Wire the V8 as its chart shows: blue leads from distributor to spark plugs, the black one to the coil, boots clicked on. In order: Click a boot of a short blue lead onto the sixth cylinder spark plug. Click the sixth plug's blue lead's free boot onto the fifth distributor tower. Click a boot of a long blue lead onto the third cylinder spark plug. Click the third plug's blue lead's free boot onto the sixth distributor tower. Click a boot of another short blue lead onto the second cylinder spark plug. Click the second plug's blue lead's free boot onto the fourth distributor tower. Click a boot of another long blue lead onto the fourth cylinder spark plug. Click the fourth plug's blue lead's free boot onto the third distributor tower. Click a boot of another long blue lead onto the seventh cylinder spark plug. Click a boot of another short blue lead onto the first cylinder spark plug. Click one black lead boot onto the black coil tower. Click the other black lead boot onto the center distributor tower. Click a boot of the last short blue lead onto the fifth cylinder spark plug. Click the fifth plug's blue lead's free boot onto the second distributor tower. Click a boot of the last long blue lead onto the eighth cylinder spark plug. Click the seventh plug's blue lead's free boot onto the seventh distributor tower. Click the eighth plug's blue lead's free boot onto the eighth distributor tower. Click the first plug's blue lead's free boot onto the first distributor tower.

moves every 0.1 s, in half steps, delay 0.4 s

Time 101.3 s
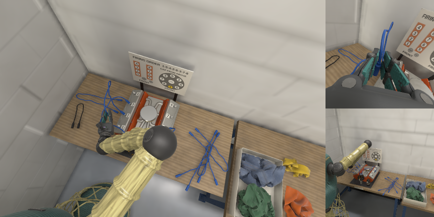C566 R425745345489527596599496513015e505634275

R495506509
hold
hold
hold
hold
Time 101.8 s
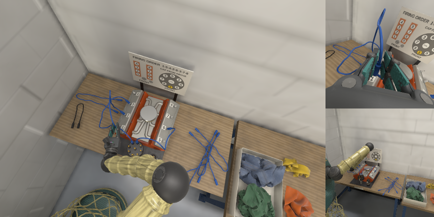C566 R439743322498526597600496503015e512634250

hold
R496504508
hold
hold
hold
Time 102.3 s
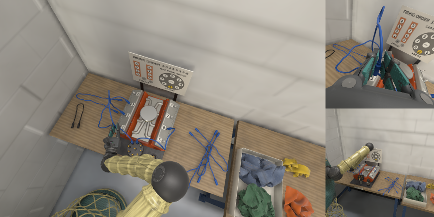C566 R439744323498526596600496503015e512634250

hold
hold
R506478498500498500500
R515456490501494502500
R532450479500488503500
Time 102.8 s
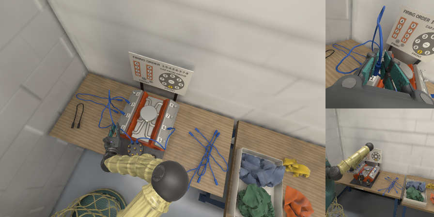C566 R439745324498527596600496503015e512634250

R550460470499484506500e567468402
R567474459499482508500e585484380
R577488448499480508500
R579504436499482506500
R579520429499486506500e588548357
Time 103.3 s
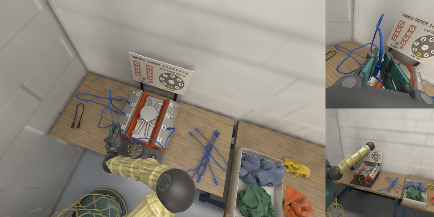C566 R444737322492527596600497509015e521627235

R578538424501490504500e577564363
R573552425504496502500e566574378
R564566436506504498500e547578415
R552574450506508495500e530572455
R530570486505506496500e514558504
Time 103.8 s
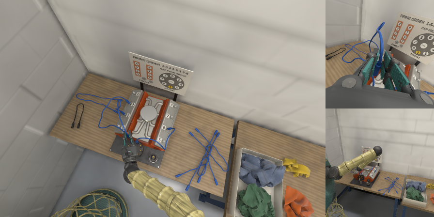C566 R464737306476526593597504524015e544636198

R509558521503504497500e499542547
R497544538502502499500e488524568
R493532542e484514567
R493516526e488506543
R496504508e496502514
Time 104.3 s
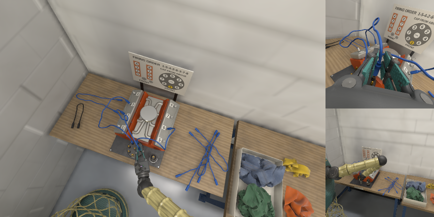C566 R478755294479522595598501521015e551653190

hold
hold
hold
hold
R497498503
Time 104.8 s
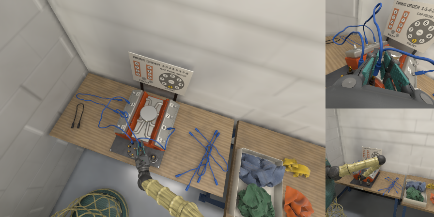C566 R477761301480522595598500521015e549655199

hold
hold
hold
hold
R498502501
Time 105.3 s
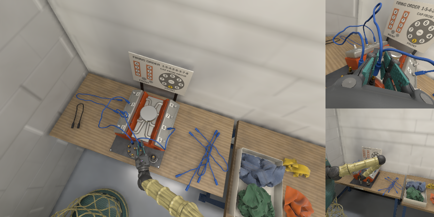C566 R477761301480522595598500521015e549654200

R498506501
R498508501500500503500
R501510502
R503510500500500503500
R501510502
R500510500
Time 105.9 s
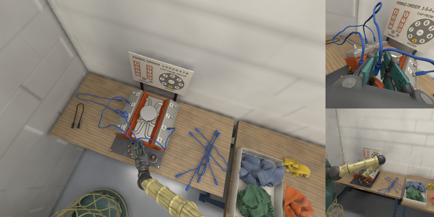C566 R477762302480522595598500521015e549655201

R499512498
R499510498
R498510501
R498510501
R499512498
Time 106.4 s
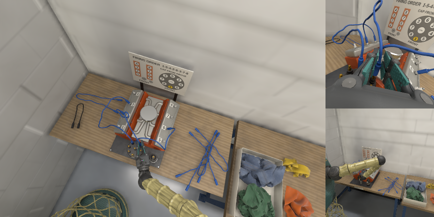C566 R477764302479522595598502521015e549657202

R499510498
R499510498
R499514498
R499518498
R500520497
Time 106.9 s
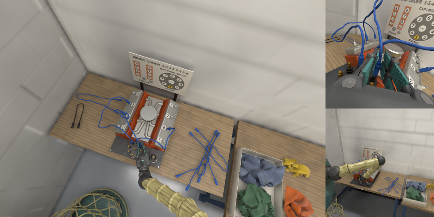C566 R477767302479522595598502521015e548659204

R500516497
R500520497
hold
hold
hold
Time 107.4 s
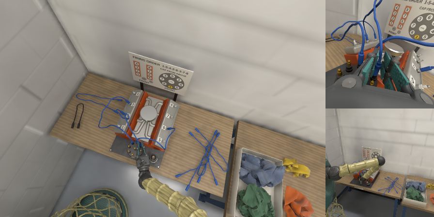C566 R477769302479521596598502521015e548661205

R500504497
R499496498
R499494498
hold
hold
R499498498
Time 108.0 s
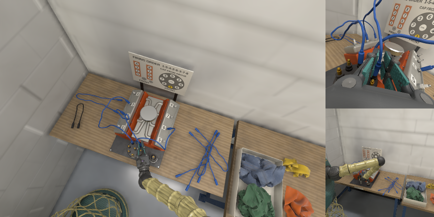C566 R477771302479521596598502521015e548662206

hold
hold
hold
hold
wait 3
R499500498500500500510
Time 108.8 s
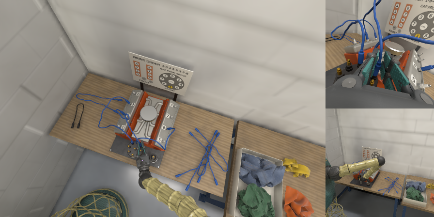C566 R477771302479522595598502521015e548661206

R499500498500500500509
hold
R498498501
R501496494
R506486469
R512476442
R516470428500500497500
R519470431501504494500e521488408
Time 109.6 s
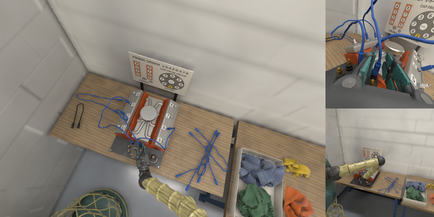C566 R477770302479522595598502521024e548661205

R521474452506516485500
R525480477511526473500
R529482495514534466500
R531480503515540465500
R530476509515542465500
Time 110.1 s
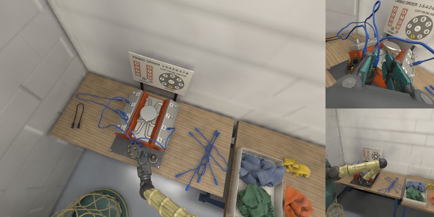C566 R481764286483522596598499518024e553659185

R528472513514542466500
R525466521509544467500e472516592
R521460529505546468500e469508595
R514446543496544473500
R509436552488538482500
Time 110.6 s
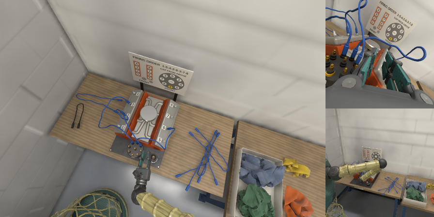C566 R490758286520510597593468484024e551664197

R499432560478528495500
R489436563469516507500
R482440561464506516500
R480448558462500523500
R479458553462496526500
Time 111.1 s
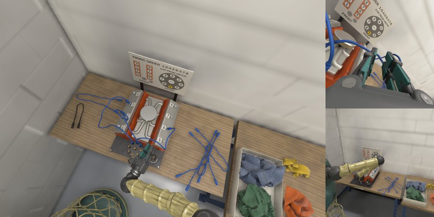C566 R495745296555505583572447456024e545659214

R480466552462490526500
R481474549463486527500
R482484548463482527500
R484498547463478527500
R487510544465474526500
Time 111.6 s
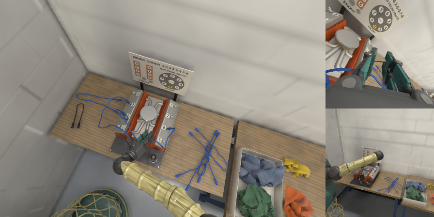C566 R490731312553542574581448472024e543642209

R493528542468468524500
R499544537472464520500
R507560528479464515500e500512510
R510568522484462513500
R514572517489462509500
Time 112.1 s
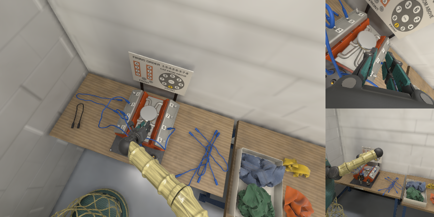C566 R486731325525575562594465504024e540633206

R516572513492464506500
R516570507495468504500
R517566505498470504500
R515558503500472503500
R515550503501474502500
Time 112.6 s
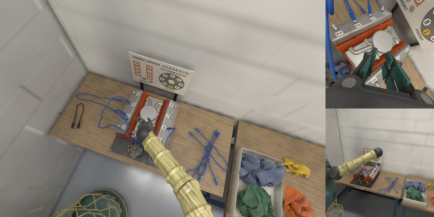C566 R488747332495585552589480541024e540637211

R514542501500478500500
R513534500500480500500
R510522500501480502500
R510510500503482500500
R507488499503488500500
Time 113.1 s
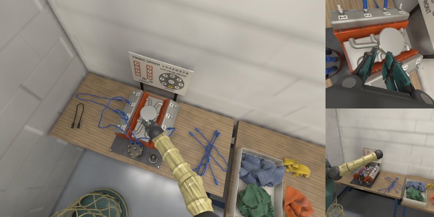C566 R492761334481586548577483561024e542645213

R504474499503492500500
R500478500500494500500
R499492498500498500500
hold
hold
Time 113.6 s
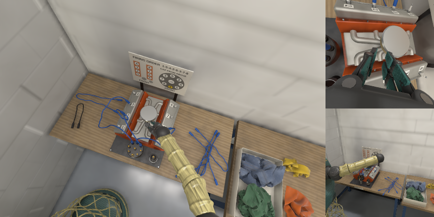C566 R495766334472585545566483573024e545655210

hold
R497498500
R497498500
R499498498
hold
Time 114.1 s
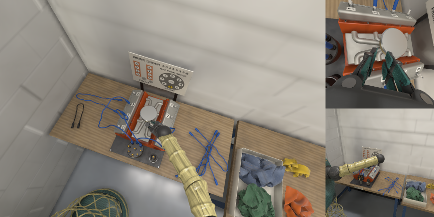C566 R495763334471585545565483574024e546655208

hold
hold
B501500502
B506500512
B515500530
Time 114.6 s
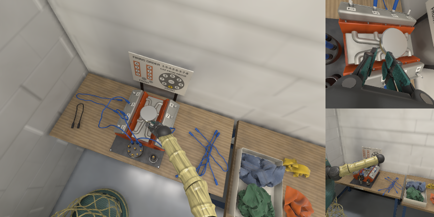C566 R495763334471585545565483574024e546655208

R495502507 B523501549
R493506511 B527502561
B527502559
B521502547
B512501529
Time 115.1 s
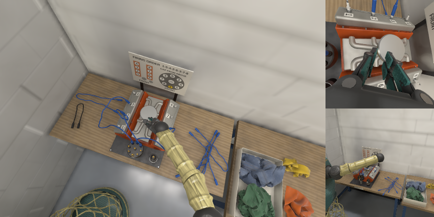C566 R488762342469584544561482577024e545655216

hold
R509496492
hold
hold
hold
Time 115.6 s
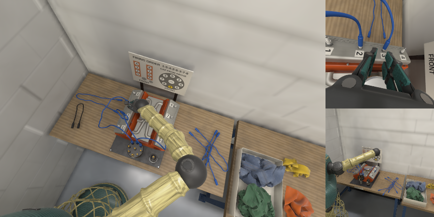C566 R458763370463585538549483586024e534655256

hold
hold
hold
hold
R494478505497498497500
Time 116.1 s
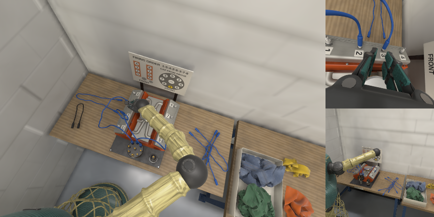C566 R459763370463585538549483586024e534655257

R484454513495494497500
R471444528492492496500
R461450541487490497500
R447456561487490497500
R437466574490490498500
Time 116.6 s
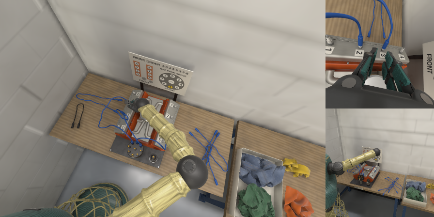C566 R459760370463585537548483586024e534654256

R426478583491488495500
R418496587491488489500
R413522583492488483500
R415548574491486476500
R422572556492482471500
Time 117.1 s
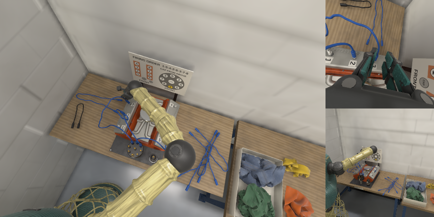C566 R447748385463589525539491592024e523651270

R431588538490482469500
R440602525490482469500e373542569
R449610516492484471500e383552556
R462610507494488477500e403556542
R473604504495490481500
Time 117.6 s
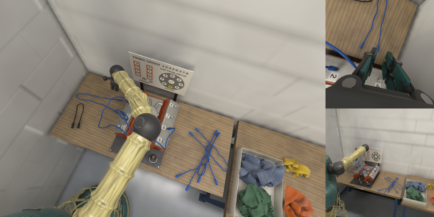C566 R425760405478597510523495597024e491655298

R487592503497492487500
R493586501499496493500
R502572499
R502554499
R503528500502500499500
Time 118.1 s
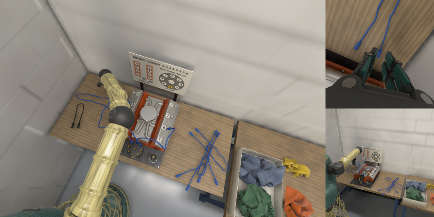C566 R413788408498600500510500600024e462670312

R502510499
hold
hold
R503520503
R505542506500502500500
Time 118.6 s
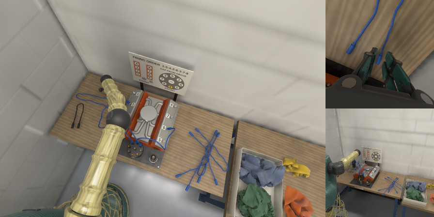C566 R413803408500600500509500600024e456683314

R506556508500504500500
R505556509500504500500
R504550505
R501538502
R500522500
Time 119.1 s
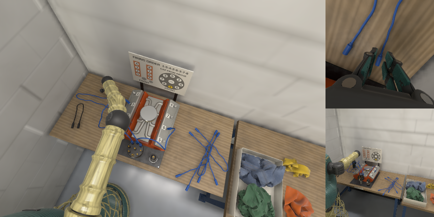C566 R414808409500600500510500600024e455687314

R499512498
R500504503
R499500506
R501498507
R501500507
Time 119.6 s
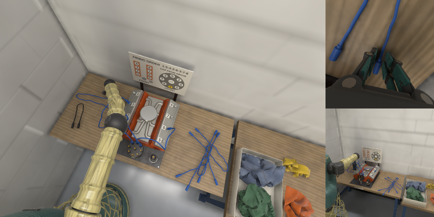C566 R414819410500600499511501599024e450698314

R500506503
R500510500
hold
hold
hold
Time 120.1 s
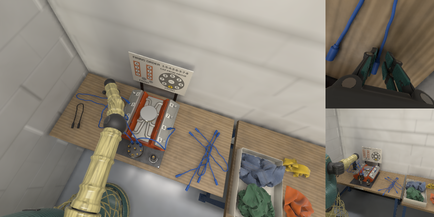C566 R414820412500600500511500599024e448700314

R499500498502500499476
hold
hold
hold
hold
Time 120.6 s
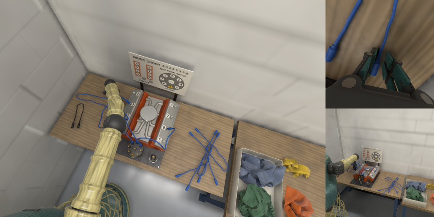C566 R415821412500600500511500599022e448700314

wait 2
R500472500
R500444500500500503500
R501422502503502507500e540430501
R502416499504506515500
R506402501507508525500
R508392501512510534500
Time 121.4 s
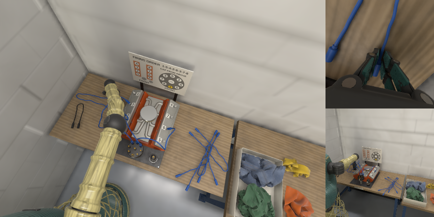C566 R415817412500600501511499599015e451695314

R517388502514514543500
R521388504516514549500
R531392503519516552500
R540400499522516552500
R553406496526516551500e634522415
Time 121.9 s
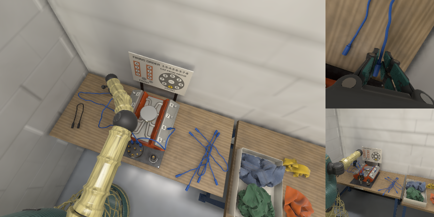C566 R416795412484598508518495598015e468680311

R567414494528516547500e623530411
R579432493528518541500e612546407
R582454490527520537500
R578486491524520532500
R565516494517516527500
